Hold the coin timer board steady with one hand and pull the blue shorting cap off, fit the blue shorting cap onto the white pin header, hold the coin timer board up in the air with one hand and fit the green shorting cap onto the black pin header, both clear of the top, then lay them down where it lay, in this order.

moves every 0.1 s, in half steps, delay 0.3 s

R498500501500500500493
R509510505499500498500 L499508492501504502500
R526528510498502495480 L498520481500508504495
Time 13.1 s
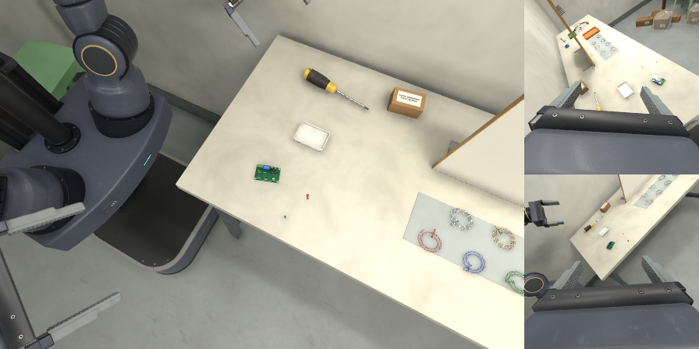C567 R447591262567553551539533414110e339542265 L508599368560549437420540454110e401539402

R546548521497504493500 L499536468500514509500
R560562533498506490479 L499548457499518512492
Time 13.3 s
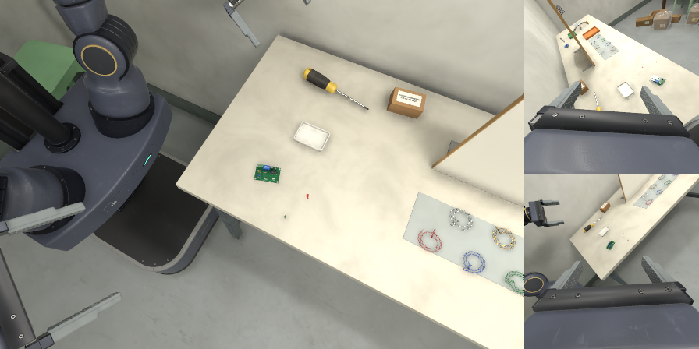C567 R447591262568553551539533414110e339542265 L508599368560549437420539454110e401539402

R566566541498508490500 L498554451499520513500
R567564547499512494485 L495556450499520513496
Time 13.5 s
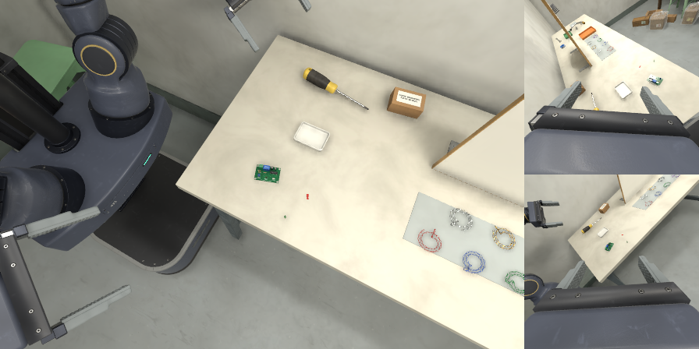C567 R451595263569552550539531413091e341541264 L508602366557550435418538457110e403539402

R564560557499516498500 L493556449499520513500
R560558563499518503486 L492554451497520514496
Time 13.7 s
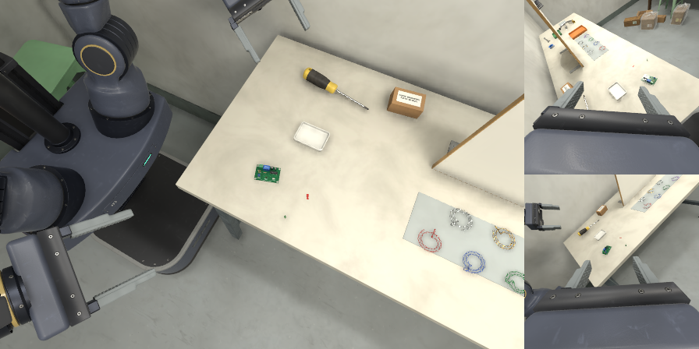C567 R458602267572550548538530412076e347540263 L508607361550553431413534463102e409538403

R556556567497520508500 L492554451497522514500
R550554570496520511488 L490552452497522512496
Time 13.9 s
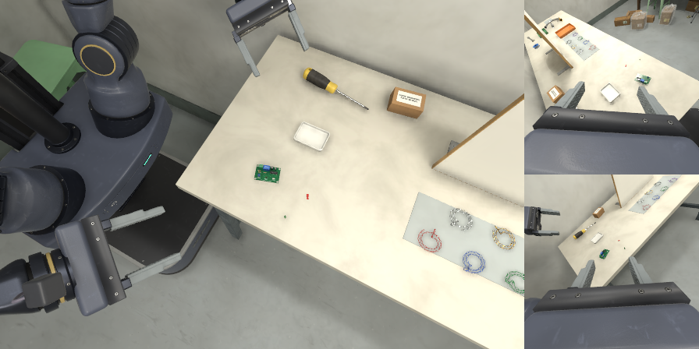C567 R465609272575549545534529411062e354539262 L507613356542555428409529470098e415539403

R543556573494520516500 L488554453497520512500
R538558577490522522490 L488554453497520512496
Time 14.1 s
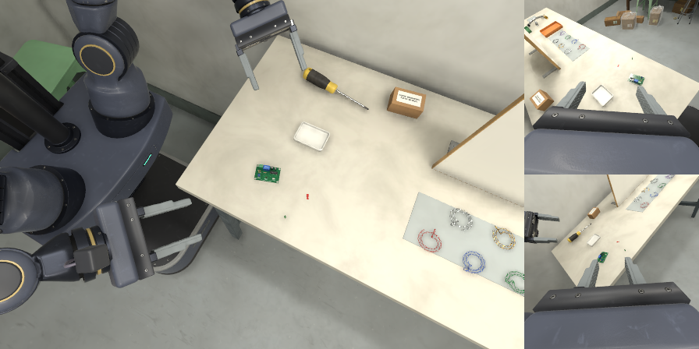C567 R471615279577551539528529408048e362539262 L507619350534556424406524476094e423539403

R533556575487522525500 L488554453495522513500
R529556570485522526492 L486554454494522511497
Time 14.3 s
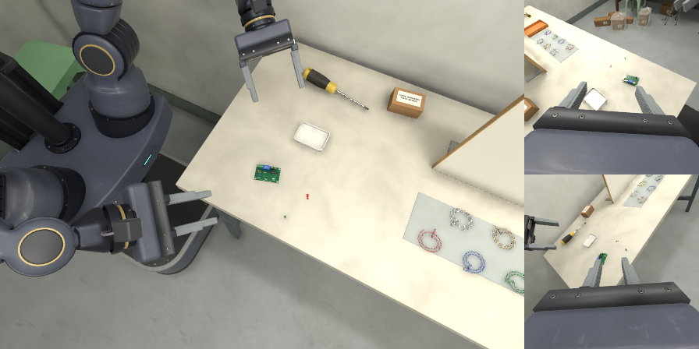C567 R477621286577555533520529406036e369538263 L506625345525557422403520484090e431541402

R526554565483520525500 L486554454494520511500
R519554559481518526493 L486554454494520511497
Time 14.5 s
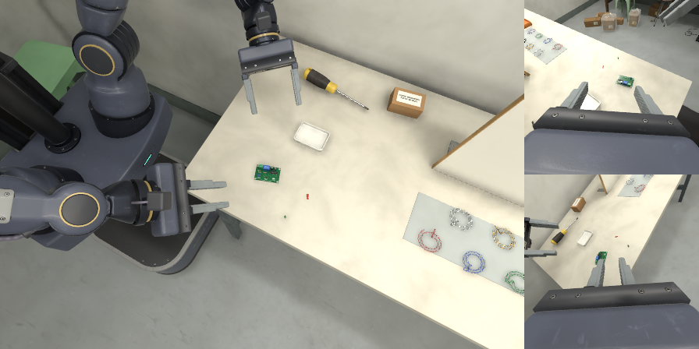C567 R481627294574563525510526404026e378539266 L505631340516557419402515491086e438543401

R515552554481516526500 L487552455494520511500
R514552553481516526500 L487554455494520511500
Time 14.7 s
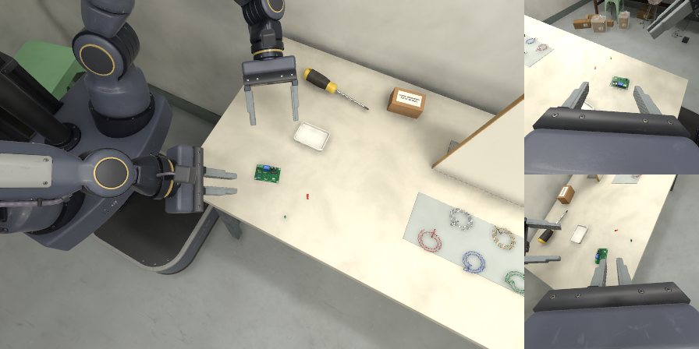C567 R484633301569571515500521402018e386540270 L504637335507555417401510498083e447546400

R511546545482514523500 L489548459495518509500
R506534534486510517500 L491536469496514506500
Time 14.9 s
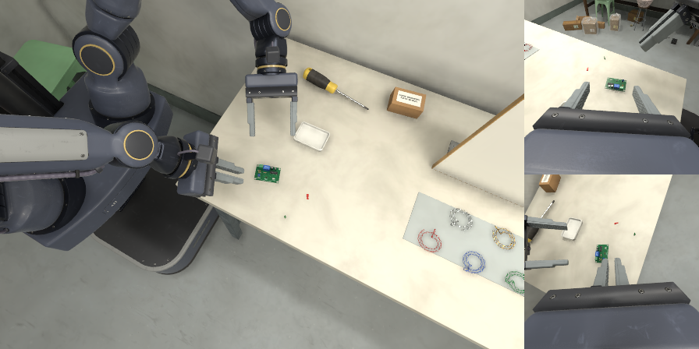C567 R486639307563578506493514401011e395542274 L502643331499554416400506505080e454550398

R501518522491506510500 L494520481497508503500
R499506507497502503503 L494506492498504501497
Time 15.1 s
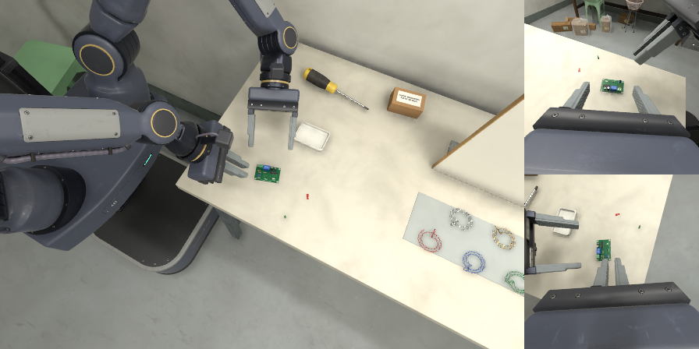C567 R488645313555583498486506401011e403545279 L502648326490552415401502512080e462554396

L497500497500502500497
R498498496500500500500 L497498499500500500500
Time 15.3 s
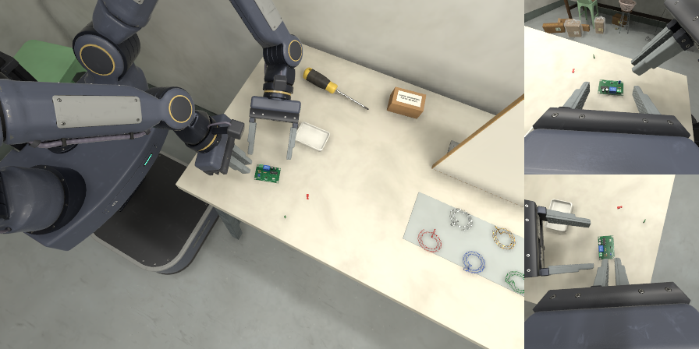C567 R489648316550586492483501402011e409548283 L501652323485550415401500517080e467558394

R499498498 L498498501500500500497
R497498499500500500503 L498498501
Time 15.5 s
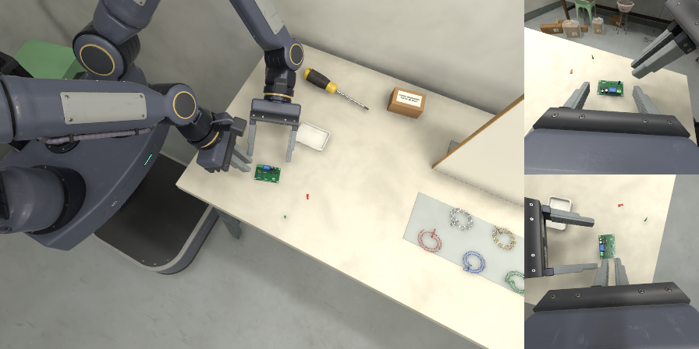C567 R489648317549587491482500402011e410549285 L501652323484550415402500518080e469560394

R497498499500500500495
hold
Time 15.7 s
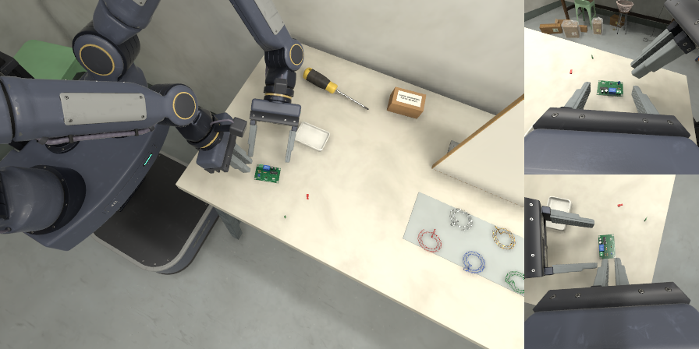C567 R489648316549587491482500402013e410549285 L501652323484550415402500518077e469560394

hold
hold
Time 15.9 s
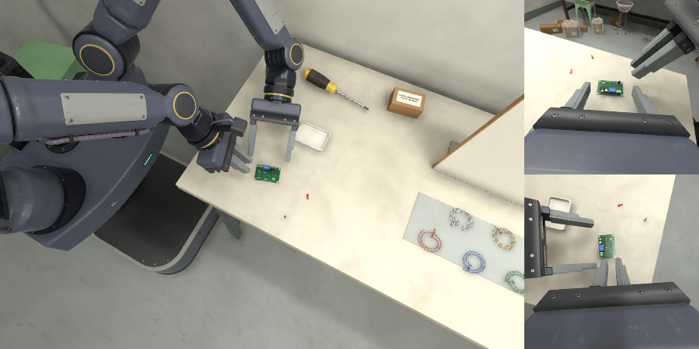C567 R489648316549587491482500402014e411549285 L501652323484550415402500518077e469560394

hold
hold
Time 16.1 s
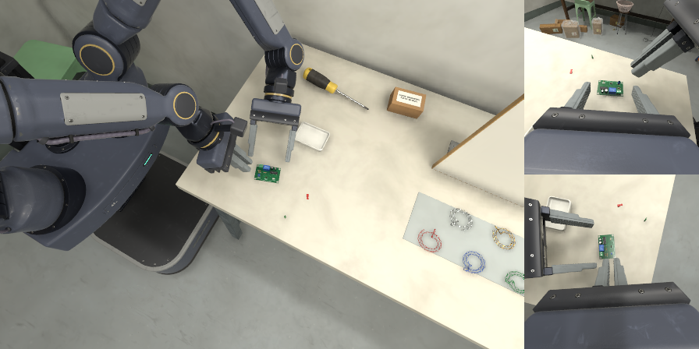C567 R489648316549587491482500402008e411549285 L501652323484550415402500518077e469560394

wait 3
R497498499 L496496500
hold
hold
R497498499
hold
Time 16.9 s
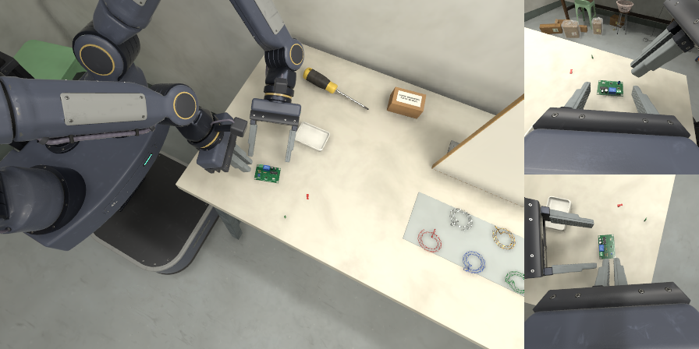C567 R489648316549587491482500402008e411549285 L501652323484550415402500518077e469560394

R501500497501500508500 L497506488
R507504497503500523500 L494516472
R514508496506500533500 L494522461
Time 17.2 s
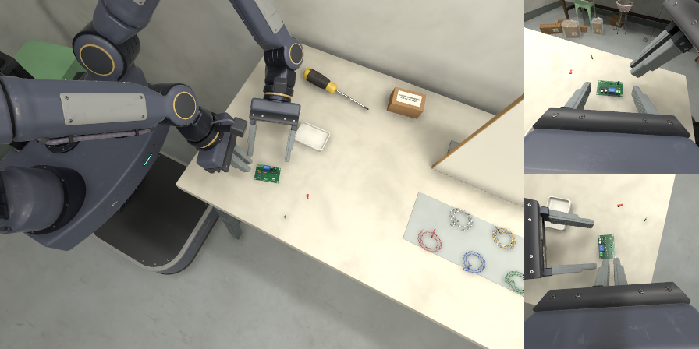C567 R489648316549587491482500402008e411549284 L500652323484550415402500518077e468559394

R512508497506500534500 L493524459
R510506498506500534500 L493520468
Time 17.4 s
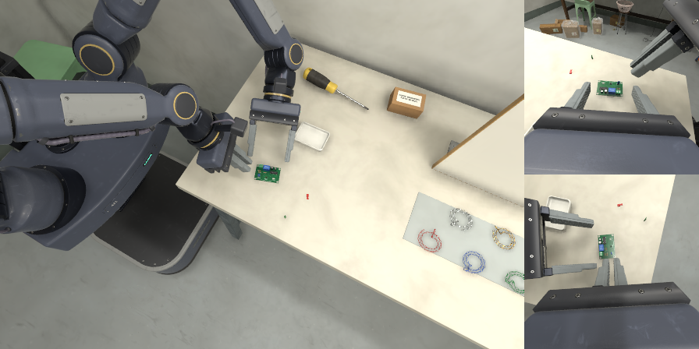C567 R489648316547588491482500402008e411549284 L500653322484550415402500518077e469560393

R512506497507500536500 L492516477
R512506497507500536500 L496510486
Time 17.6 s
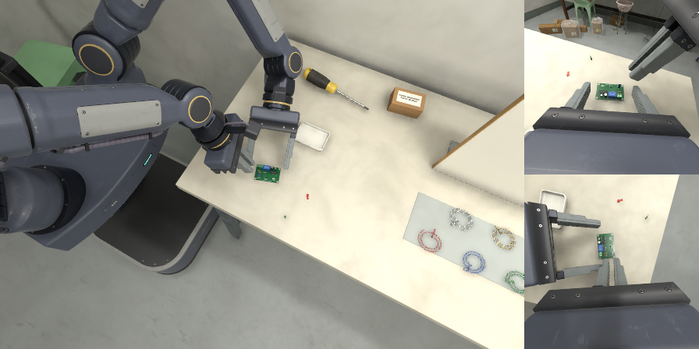C567 R491649316536593493482499402008e416553280 L500655318484550415402500518077e471562392

R512504497506500534500 L497508493
R508502499505500526500 L498504496
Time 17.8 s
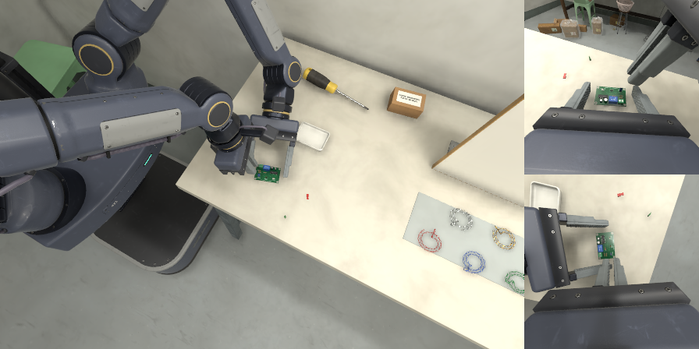C567 R492650316525597495482499402008e420557278 L499658315484550415402500518077e473563390

R502500499503500512500 L497502499
hold
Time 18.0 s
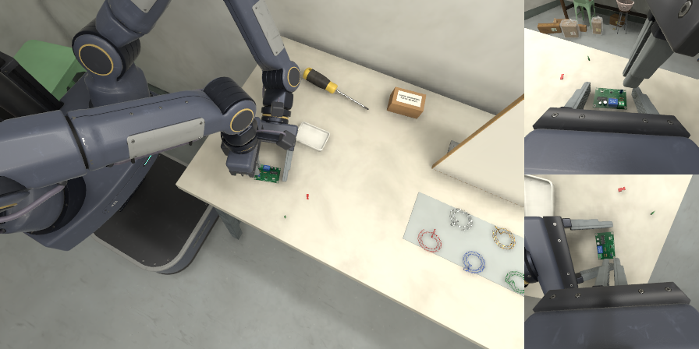C567 R494651315511599497482500402008e426563277 L499659313484550415402500518077e474564390

R497498499
hold
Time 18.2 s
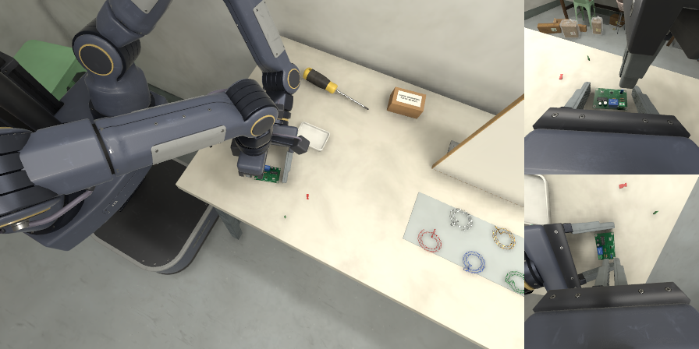C567 R495651315501600499482500402008e430568277 L499660313484550415402500518077e475565390

hold
L497502499502500499460
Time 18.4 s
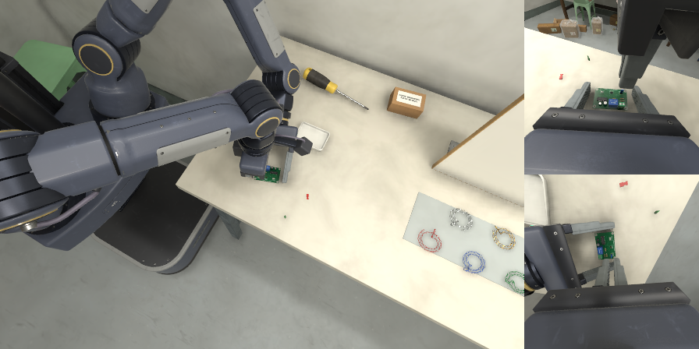C567 R495651315500600500482500402008e430568277 L499660313484550415402500518077e475565390

L497502499502500499460
L497502499500500500460
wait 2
L497502499502500499460
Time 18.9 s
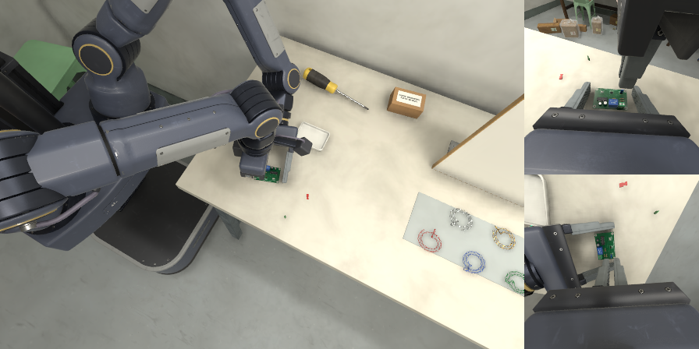C567 R495651315500600500482500402008e430568277 L499660313484550415402500518077e475565389

L497502499502500499490
L497502499502500499490
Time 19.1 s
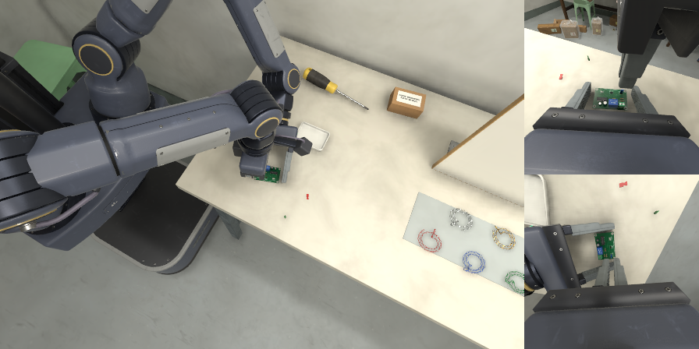C567 R495651315500600500482500402008e430568277 L499660313484549414402500518068e475565390

L497502499502500499490
hold
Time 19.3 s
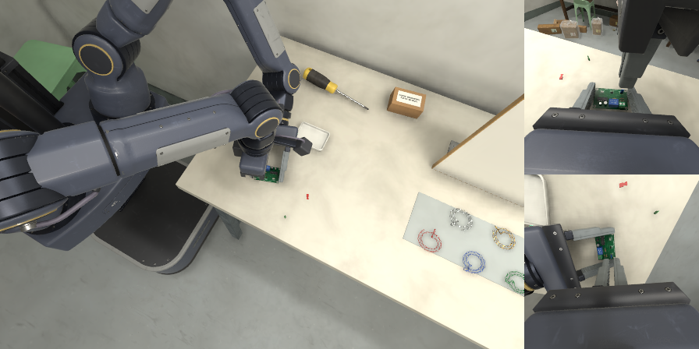C567 R495651315500600500482500402008e430568277 L499660313484549414402500518059e475565390

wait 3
R497510499
R497522499
R497528499
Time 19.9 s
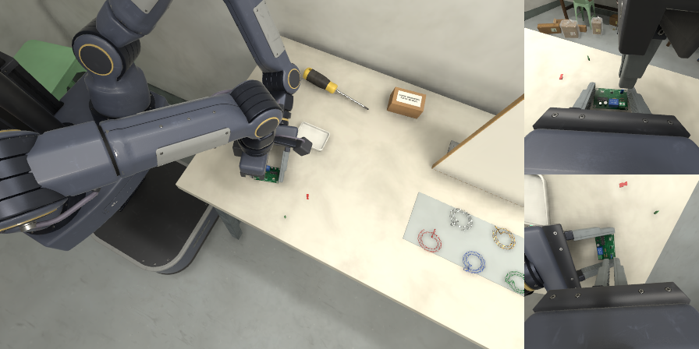C567 R495651315500600500482500402008e430568277 L499660313484550415402500518059e475565390

R497524499
R499518498
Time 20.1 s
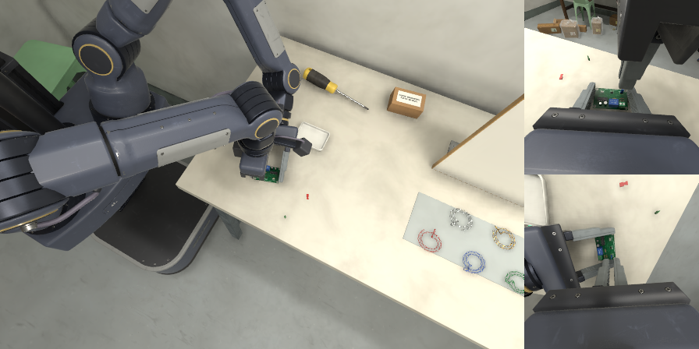C567 R495652315500600500482500402008e430569277 L499660313484550415402500518059e475565390

R499514498
R497512499
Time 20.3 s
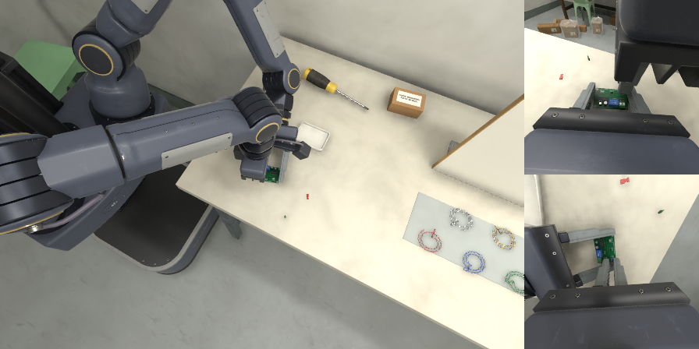C567 R495656315500600500482500402008e431570277 L499660313484549415402500518059e475565390

R497512499
hold
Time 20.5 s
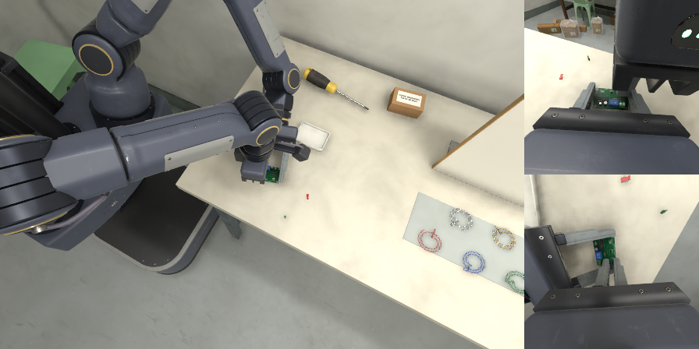C567 R495657315500600500482500402008e432571277 L499660313484550415402500518059e475565390

R497502499
hold
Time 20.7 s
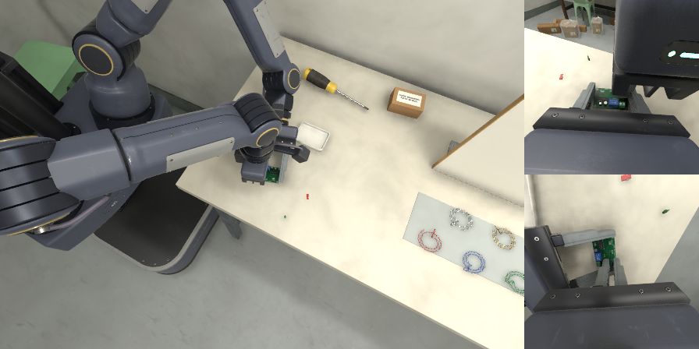C567 R495659315500600500482500402008e432571277 L499660313484550415402500518059e475565390

R497498499500500500492
hold
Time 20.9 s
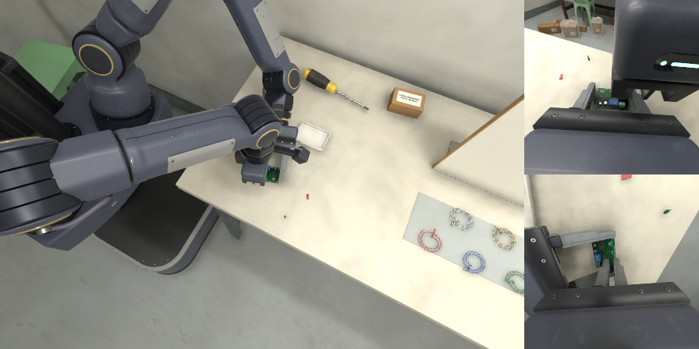C567 R495660315500600500482500402008e433572277 L499660313484550415402500518059e475565390

hold
hold
hold
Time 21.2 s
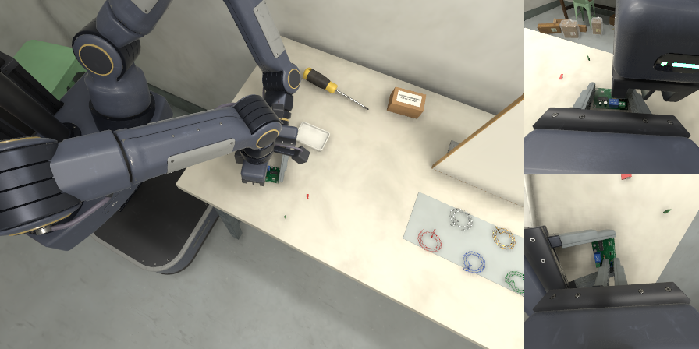C567 R495660315500600500482500402008e433572277 L499660313484550415402500518059e475565390

hold
R499496498
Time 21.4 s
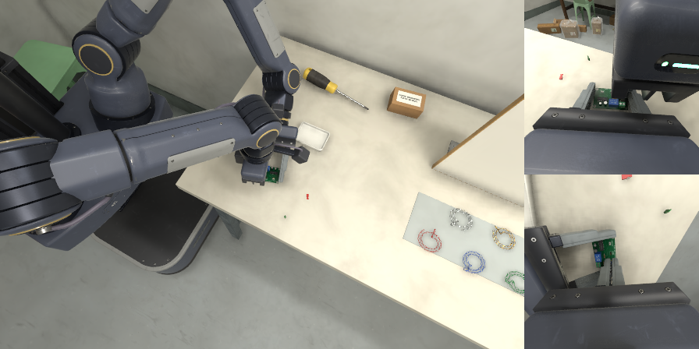C567 R495659315500600500482500402002e433572277 L499660313484549415402500518059e475565390

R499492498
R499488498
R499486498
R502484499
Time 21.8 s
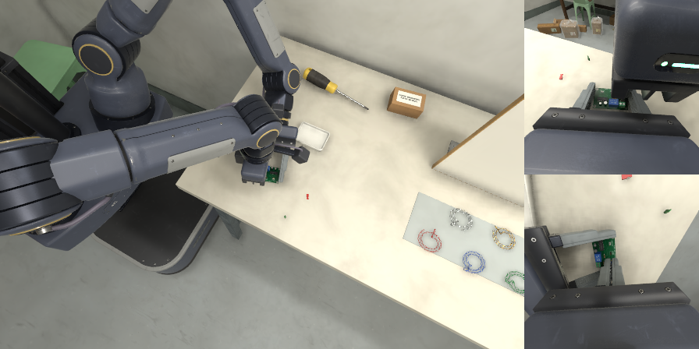C567 R495659315500600500482500402002e433572277 L499660313484549415402500518059e475565390

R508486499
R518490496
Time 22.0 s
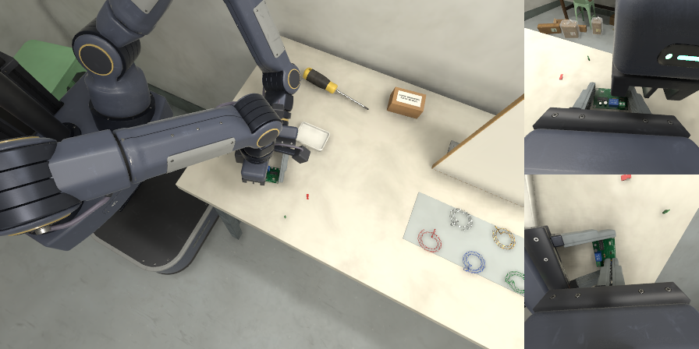C567 R495658315500600500482500402002e432571277 L499660313484549415402500518059e475565390

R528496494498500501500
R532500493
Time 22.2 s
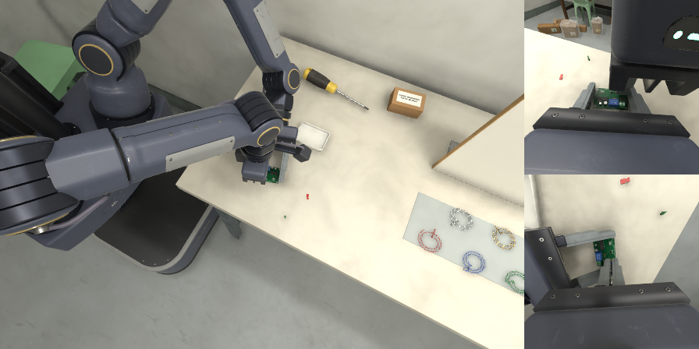C567 R496657315500600500482500402002e432571277 L499660313484550415402500518059e475565389

R529502496
R518504496
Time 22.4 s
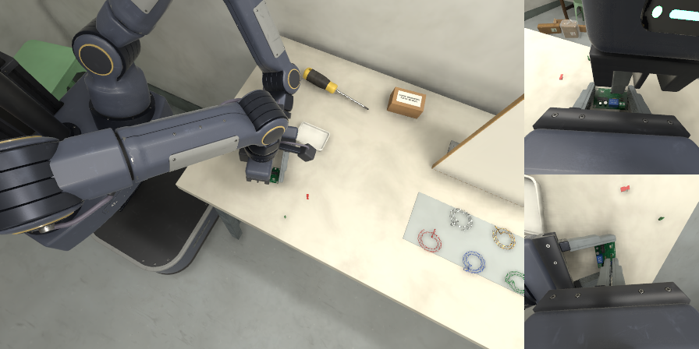C567 R498656314500600500482500402002e433572277 L499660313484549415402500518059e475565390

R508506499
hold
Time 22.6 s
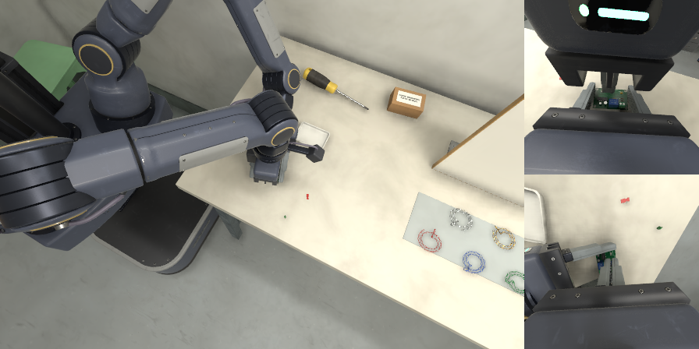C567 R502656314499600499482499402002e435575279 L499660313484549415402500518059e475565390

hold
hold
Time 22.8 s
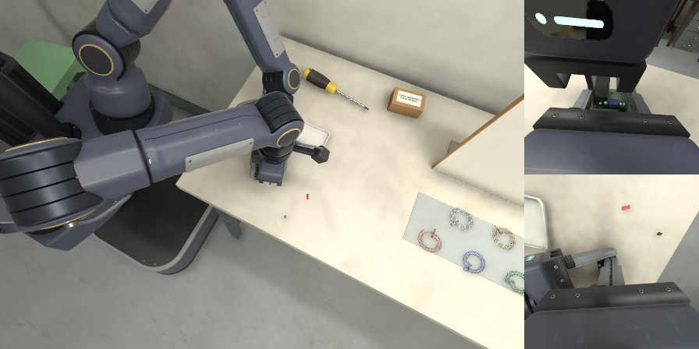C567 R503657314499600499482499402002e436577280 L499660313484549415402500518059e475565390

R497500499
R497502499
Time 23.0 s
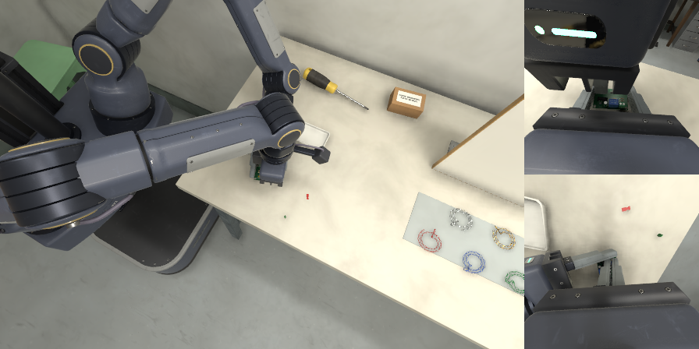C567 R504657313499600499482499402002e437577280 L499660313484549415402500518059e475565390

R497504499
R497504499
hold
R497502499
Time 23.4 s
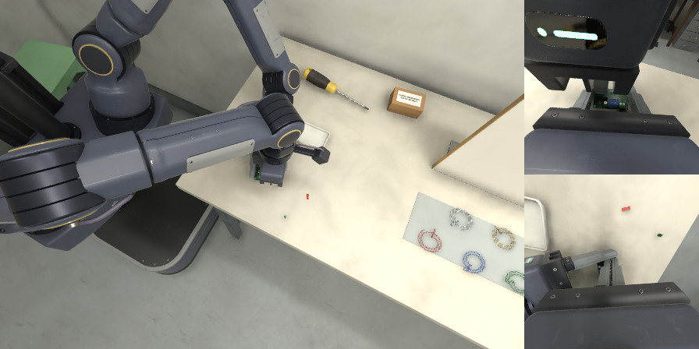C567 R504658313499600499482499402002e437577280 L499660313484549415402500518059e475565390

R497502499
hold
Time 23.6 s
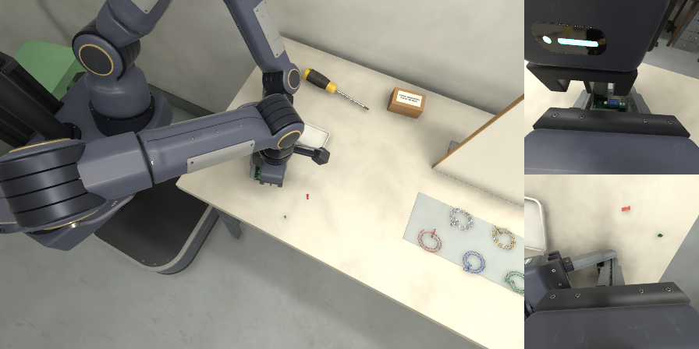C567 R504658313499600499482499402002e437577280 L499660313484549415402500518059e475565390

R497500499498500501500
hold
